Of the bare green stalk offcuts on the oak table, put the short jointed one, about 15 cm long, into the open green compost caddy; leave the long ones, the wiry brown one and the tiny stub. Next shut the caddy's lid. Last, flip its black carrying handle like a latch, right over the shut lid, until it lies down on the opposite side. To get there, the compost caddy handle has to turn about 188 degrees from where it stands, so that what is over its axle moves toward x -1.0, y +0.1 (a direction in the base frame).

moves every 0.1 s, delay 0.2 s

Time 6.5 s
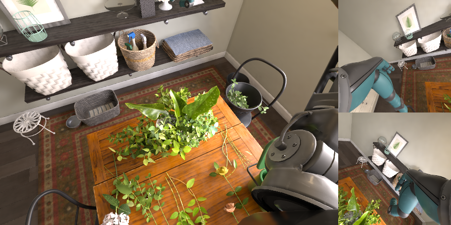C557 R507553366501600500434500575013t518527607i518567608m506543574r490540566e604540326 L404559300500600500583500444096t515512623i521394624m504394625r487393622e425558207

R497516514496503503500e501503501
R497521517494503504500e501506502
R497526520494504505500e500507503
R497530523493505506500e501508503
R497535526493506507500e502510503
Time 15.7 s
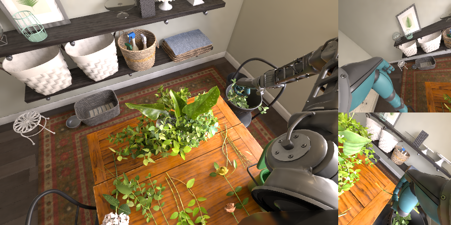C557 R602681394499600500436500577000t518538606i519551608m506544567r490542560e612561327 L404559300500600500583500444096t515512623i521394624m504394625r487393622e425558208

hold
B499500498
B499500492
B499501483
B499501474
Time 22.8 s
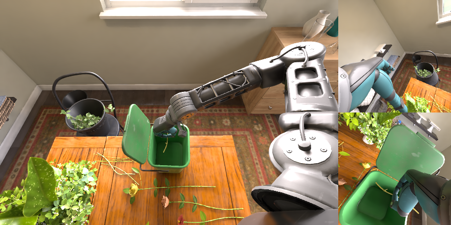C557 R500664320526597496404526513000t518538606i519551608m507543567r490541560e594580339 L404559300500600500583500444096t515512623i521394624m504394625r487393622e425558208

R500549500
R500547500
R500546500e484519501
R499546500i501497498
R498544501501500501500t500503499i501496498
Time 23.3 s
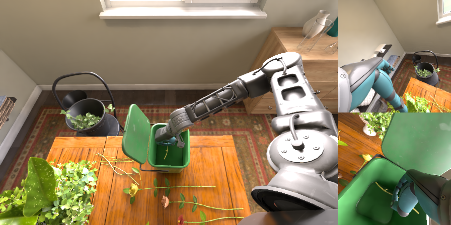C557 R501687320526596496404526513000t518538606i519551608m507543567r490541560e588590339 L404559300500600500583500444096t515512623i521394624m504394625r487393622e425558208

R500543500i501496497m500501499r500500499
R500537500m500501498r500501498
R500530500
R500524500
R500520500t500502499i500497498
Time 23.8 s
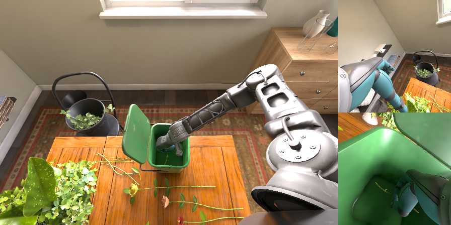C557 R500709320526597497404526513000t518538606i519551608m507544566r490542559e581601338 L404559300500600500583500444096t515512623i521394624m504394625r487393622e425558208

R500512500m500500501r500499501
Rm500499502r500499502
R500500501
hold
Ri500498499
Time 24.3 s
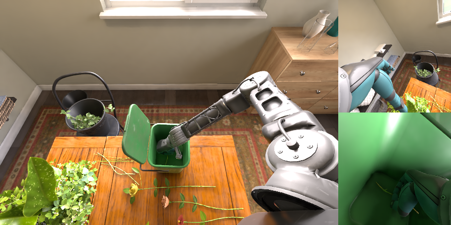C557 R500718320526597497404526513000t518538606i519551608m507544566r490542559e578606337 L404559300500600500583500444096t515512623i521394624m504394625r487393622e425558208

R500500500500501500500t500501500i500499500
R500500499t500499500i500501500
Rt500496500i500503500
Rt500494500i499505500
Rt500489500i498515500m500500502r500499502
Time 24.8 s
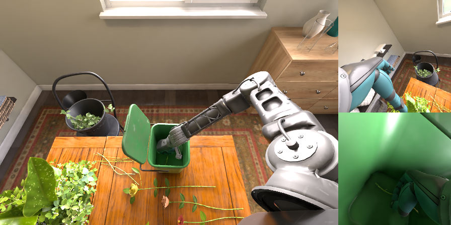C557 R500718320526597497404526514000t518538606i519552608m507543567r490541560e578606337 L404559300500600500583500444096t515512623i521394624m504394625r487393622e425558208

R500498500r500499504
R501487500m500500502r500499505
R501473501m500500505
R502459501r500500502
R502450500
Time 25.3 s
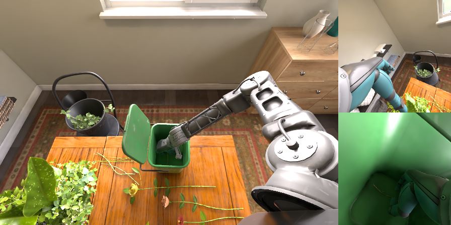C557 R500717319526597497404526514012t518527606i517566608m507543569r490540563e579605337 L404559300500600500583500444096t515512623i521394624m504394625r487393622e425558208

R502446499
R502445500
R502445500499499500500
R501445500
R498446500500499500500
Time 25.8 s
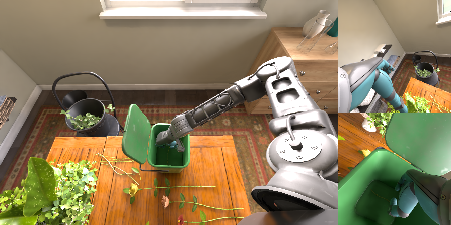C557 R501691320525597497404525514014t518526606i517567608m507543574r490540566e588591339 L404559300500600500583500444096t515512623i521394624m504394625r487393622e425558208

R494446501500498501500
R491447501500497502500
R489447501500497502500
R487447501500497502500
R486447502500497502500
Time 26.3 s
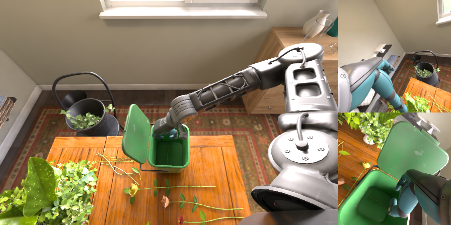C557 R499662320523597497403523511014t518526606i517567608m507543574r490540566e595580338 L404559300500600500583500444096t515512623i521394624m504394625r487393622e425558208

R485448502500497502500
R483450502500497502500
R475454503500498502500e481501509
R467460504500498501500e467504513
R457468504e455510515
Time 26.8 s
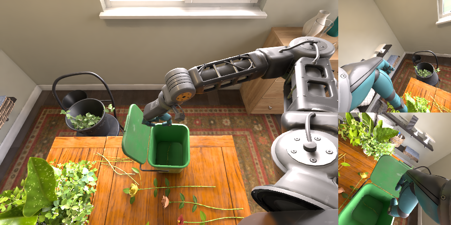C557 R491635321519598499402519507014t518526606i517567608m507543574r490540566e594576339 L404559300500600500583500444096t515512623i521394624m504394625r487393622e425558208

R452476504500499499500e444514513
R450482504e444510510
R452485504500500499500
R462488504
R472491502500500499500
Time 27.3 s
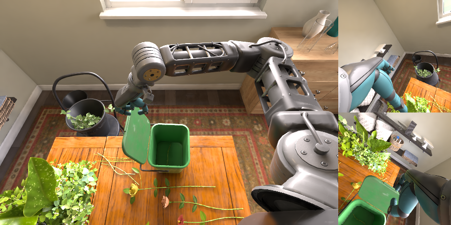C557 R470620323519598499402519504014t518526606i517567608m507543574r490540566e571580345 L404559300500600500583500444096t515512623i521394624m504394625r487393622e425558208

R486496501
hold
hold
hold
hold
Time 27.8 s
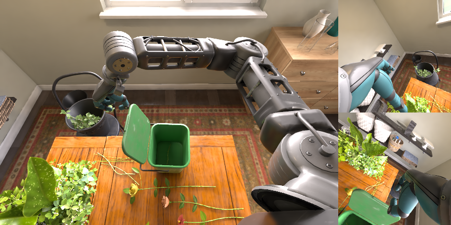C557 R457615324521598499402521504014t518526606i517567608m507543574r490540566e557581346 L404559300500600500583500444096t515512623i521394624m504394625r487393622e425558208

Rt500499502i500501502m499500502
Rt500494509i499509510m499501512r500499505
Rt500481517i500523517m498511532r499502527
Rt500470515i503530513m498540546r498529551
Rt499471507i504523505m498559536r498557548
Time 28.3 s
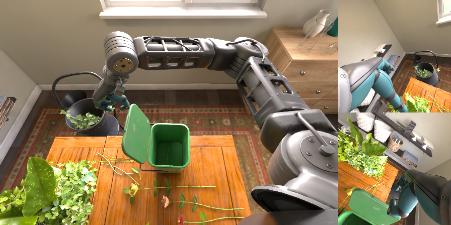C557 R457616324521598499402521504021t518522612i516574616m506543582r490539569e557581346 L404559300500600500583500444096t515512623i521394624m504394625r487393622e425558208

Rt498480500i504511500m500542517r499557526
Rt498491499i502506499m500523502r500533506
Ri501504499m500510499r500515498
Rt499499500r500509498
Rm500504500
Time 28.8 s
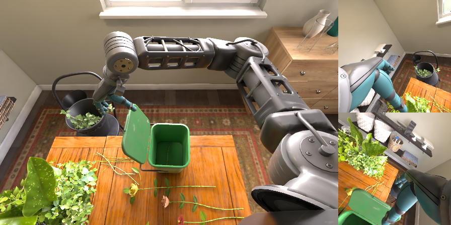C557 R457616324521598499402521504096t516489623i521603625m504599626r488598623e557581346 L404559300500600500583500444096t515512623i521394624m504394625r487393622e425558208

R501505500t500510501i500490501m500487500r500491499
R503515501t500512501i500488501m500487500r500488500
R506525501t500514501i500487500m500488500r500488500
R507529500t500512500i500489500m500488500r500488500
R508530500t500513500i500488500m500488500r500488500
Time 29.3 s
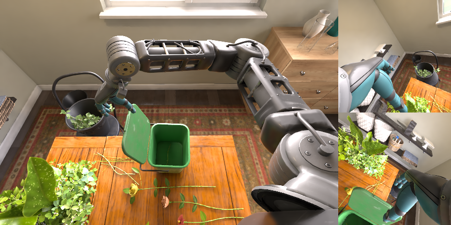C557 R458620325521598499402521504081t515498624i521595625m504594625r488595621e558582346 L404559300500600500583500444096t515512623i521394624m504394625r487393622e425558208

R508531500t500512500i500487500m500488500r500488500
R513525500500500503500t500511500i500488500m500489500r500489500
R523511500499501509500t500508500i500495500m500495500r500495500
R533500500498501515500t500502500i500496500m500496500r500496500
R539497499498500518500t500498500i500499500m501500500
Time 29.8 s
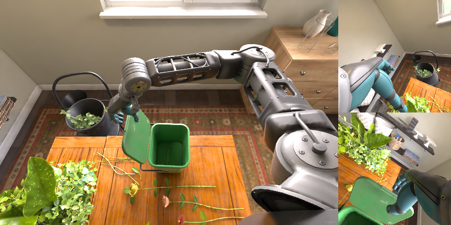C557 R464634324518598499402518504044t515516625i521576625m504576625r488577622e565586345 L404559300500600500583500444096t515512623i521394624m504394625r487393622e425558208

R541499498498500518500t500502500i500496500m500498500
R543502499498500518500t500507499i500495499m500497499
R543507499498499519500
R542511498498498519500t499500500i500502500m500501500
R539514498498499518500t500497501m500502501
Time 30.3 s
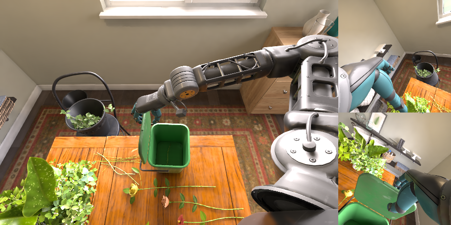C557 R481633324490599497401490505038t515520624i521572625m504573625r488575622e599574337 L404559300500600500583500444096t515512623i521394624m504394625r487393622e425558208

R535515499499499517500
R532517500499499516500t500499500
R531522500499499516500
R532528499499498518500
R531533499500498518500
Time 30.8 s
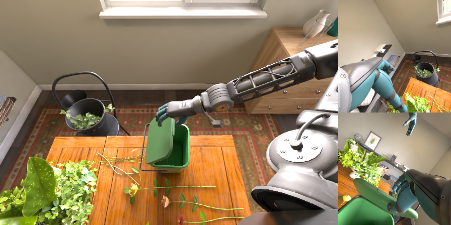C557 R502641323457590494410457502039t515520625i521574625m504574625r488575622e615555323 L404559300500600500583500444096t515512623i521394624m504394625r487393622e425558208

R529536499501498516500
R525539499502498513500
R522540499502499510500
R520534499502499507500
R518527499502499505500
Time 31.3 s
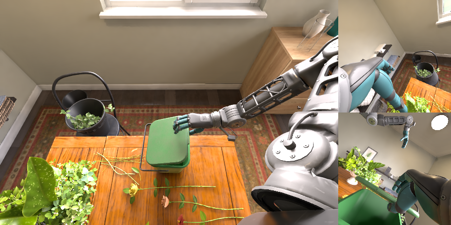C557 R515656322436576494424435499039t515520624i521574625m504574625r488575622e612561327 L404559300500600500583500444096t515512623i521394624m504394625r487393622e425558208

R517521500501500503500
R515518500
R516516499501500500500
R517513499
R518509499
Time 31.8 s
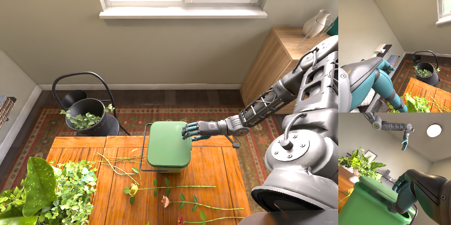C557 R525671321429570495430429496039t515520624i521574625m504574625r488575622e607572332 L404559300500600500583500444096t515512623i521394624m504394625r487393622e425558208

R518505500
R512502500
R505501500
hold
hold
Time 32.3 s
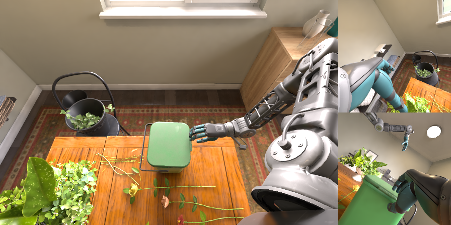C557 R533674321429571495430429495039t515520624i521574625m504574625r488575622e607573332 L404559300500600500583500444096t515512623i521394624m504394625r487393622e425558208

R503491500501501495500t500505500i500496500m500495500r500495500
R506481500501501490500
R507473501501501486500t500505500i500496500m500495500r500495500
R502472501501501483500t500501500i501500500m500499500r500497500
R490476502501501481500t500505499i500497500m500498500
R478482504501501481500t500501500i500499500m500499500
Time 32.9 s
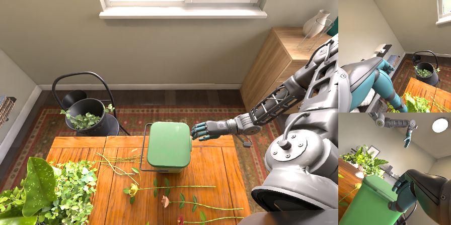C557 R535668321438579497421438496030t515525624i521570625m504569625r488570622e611561328 L404559300500600500583500444096t515512623i521394624m504394625r487393622e425558208

R468488504500501481500t500505499i500497499m500498499
R464492504500502481500t500501500i500499500m500499500
R468494504500502484500t500505499i500497500m500498500
R473495504501501487500t500499500i500501500m500500501
R477496503501500489500t500497501i500501500m500501500
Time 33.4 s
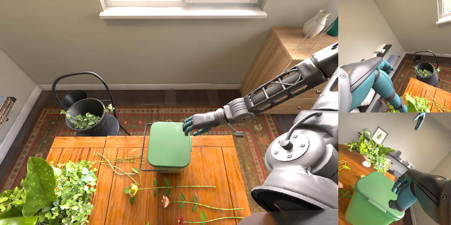C557 R525660324469595499405468498023t515529624i521567625m504567625r488568622e613549323 L404559300500600500583500444096t515512623i521394624m504394625r487393622e425558208

R473496503500500487500m500501500
R467497505500501484500
R462497507501502481500
R461498507501502481500
R461500507501502481500
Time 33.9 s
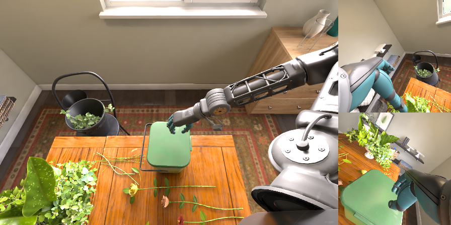C557 R511659326493600499400493499026t515526625i521568625m504567625r488568622e613563326 L404559300500600500583500444096t515512623i521394624m504394625r487393622e425558208

R461501507501501481500
R462503506501501480500
R462505506500501480500
R462506505500500480500e432526512
R462506505500500481500e430521506
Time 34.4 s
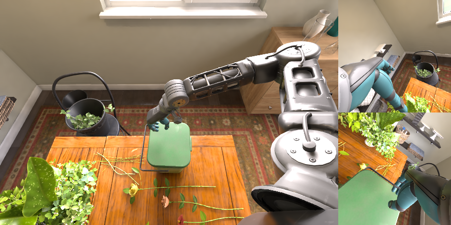C557 R492659329527596500404527502026t515526625i521568625m504567625r488568622e588582341 L404559300500600500583500444096t515512623i521394624m504394625r487393622e425558208

R462507506501500481500e430515501
R462509506501500481500
R464510505501500481500
R468514504500501481500
R476521503500500481500
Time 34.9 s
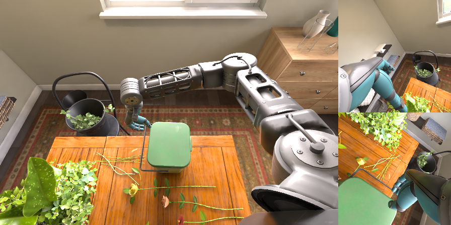C557 R473662333558581499419558503026t515526625i521568625m504567625r488568622e552593343 L404559300500600500583500444096t515512623i521394624m504394625r487393622e425558208

R484528502500500481500e445508475
R490533501501500482500e449510471
R494536502501500482500
R498534500500499485500
R499527500500499489500
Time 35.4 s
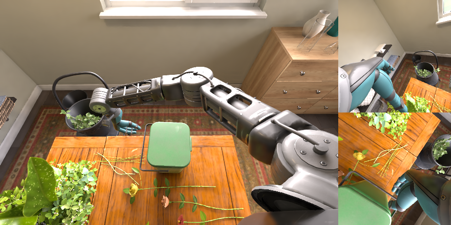C557 R463671334581559498441581502026t515526625i521568625m504567625r488568622e521598332 L404559300500600500583500444096t515512623i521394624m504394625r487393622e425558208

R500515501500500493500
R500506501
hold
R500500501
hold
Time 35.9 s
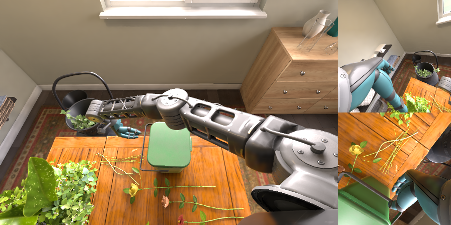C557 R462683334592540497460592502026t515526625i521568625m504567625r488568622e506604317 L404559300500600500583500444096t515512623i521394624m504394625r487393622e425558208

hold
R509504500501499500500t500502500i500501501r499498500
R518508499501498500500t500506499i500499500m500498500
R524510499t500501500i500498500r500499500
R520508498500499501500m500499500
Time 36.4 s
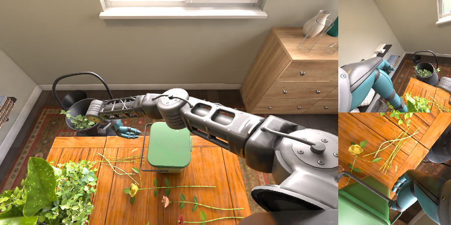C557 R463684334591540498460591502026t515527625i521568625m504567625r488568622e508604318 L404559300500600500583500444096t515512623i521394624m504394625r487393622e425558208

R512505498
R504500499
R500491500
R500481500
R502475501500499502500e510485515
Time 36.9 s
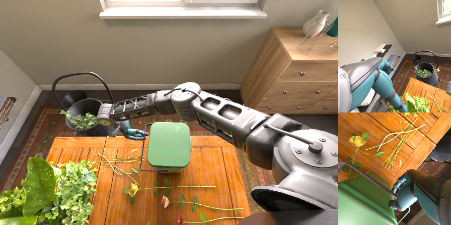C557 R471687333591541501459591502023t515528625i521566625m504566625r488566622e517606325 L404559300500600500583500444096t515512623i521394624m504394625r487393622e425558208

R503474500500499503500
R506475500500500506500
R508475500500501509500
R512475501500500513500
R515476500500500515500
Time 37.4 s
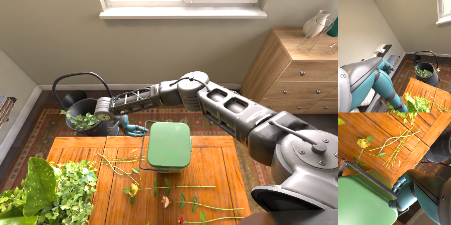C557 R472676333589546502454589502023t515528625i521566625m504566625r488566622e524600332 L404559300500600500583500444096t515512623i521394624m504394625r487393622e425558208

R518478499500500517500
R519479499500501518500
R521481500500500519500
R523482500500500519500
R524484499501500518500
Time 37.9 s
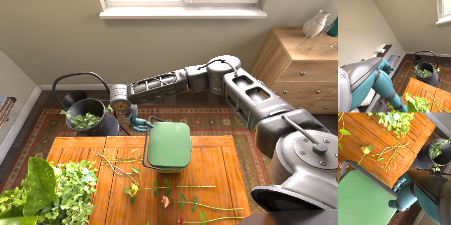C557 R479664333573569502431573502023t515528625i521566625m504566625r488567622e548593343 L404559300500600500583500444096t515512623i521394624m504394625r487393622e425558208

R525486499500501518500
R526489499500500519500
R527491500500500519500
R527493499500500518500
R527495499500500518500
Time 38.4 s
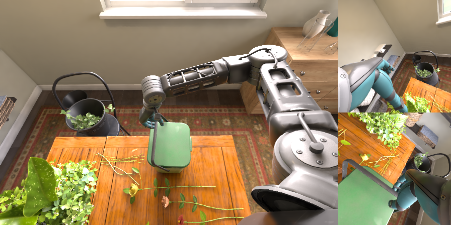C557 R489658333548587503412548503023t515528625i521566625m504566625r488567622e578585344 L404559300500600500583500444096t515512623i521394624m504394625r487393622e425558208

R527497499500500519500
R527500500500500519500
R526502500500500519500
R526503500500500519500
R525505500500501519500
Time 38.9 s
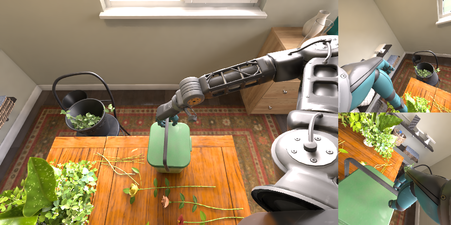C557 R502655332516599504401516503023t515528625i521566625m504566625r488567622e605571333 L404559300500600500583500444096t515512623i521394624m504394625r487393622e425558208

R524507500500501519500
R524509500500500520500
R524511500501500520500
R524514500501500519500e512503488
R523516499500500519500
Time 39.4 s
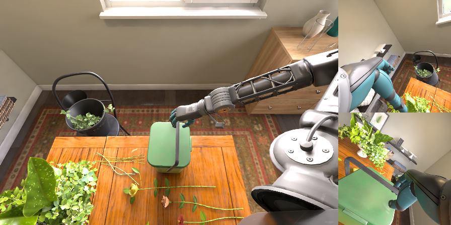C557 R515658332479598505402479503023t515528625i521566625m504566625r488567622e619560321 L404559300500600500583500444096t515512623i521394624m504394625r487393622e425558208

R524519501500500519500
R523522500500500519500
R521526500501500518500
R520530501501500517500e472526528
R516534501501500514500e464531532
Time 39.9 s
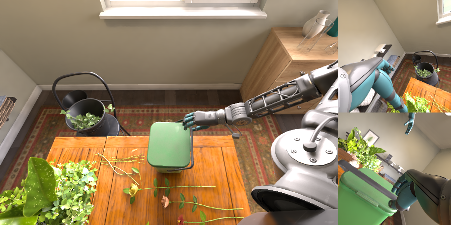C557 R527666331448585506415447502023t515528625i521566625m504566625r488567622e620564320 L404559300500600500583500444096t515512623i521394624m504394625r487393622e425558208

R512534500500501511500e463534528
R511526499500501507500
R512522498500501501500t500502499i500496499m500496499r500497500
R513512498t500506499i499488498m500489498
R514502497t500508498
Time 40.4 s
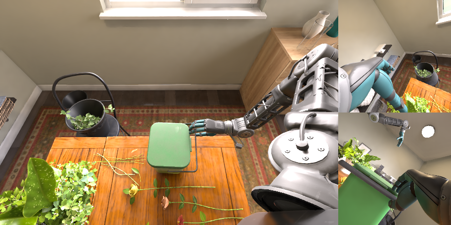C557 R535679331427568507432427501035t515528625i521576627m504579627r488567622e606578332 L404559300500600500583500444096t515512623i521394624m504394625r487393622e425558207

R510500497i500483498
Ri500487498
Rm500492498
hold
hold
